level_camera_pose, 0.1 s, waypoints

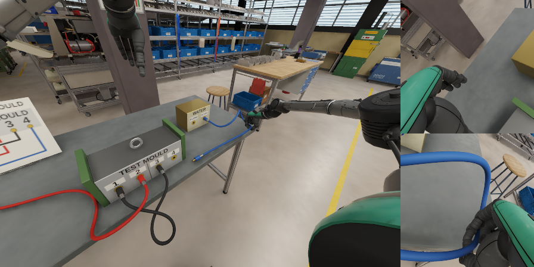R 290 438 610, -9 100 -1, -31 -2 95, 0, tips 17 40 106, 20 48 107, 6 45 63, -10 43 56, -22 42 51. L -174 102 442, 0 100 0, 35 0 -94, 96, tips 15 12 123, 21 -106 124, 4 -106 125, -13 -107 122, -28 -104 102. Base. Camera 1311, 3 62 78, 100 -4 0
R572610402491600499469498595000t500500500i500500500m500500500r500500500l500500500 L456525360500600500535500406096t500500500i500500500m500500500r500500500l500500500 B500500500

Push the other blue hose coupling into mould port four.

R575614403490600498469499595000t504520485i505481483r500499500
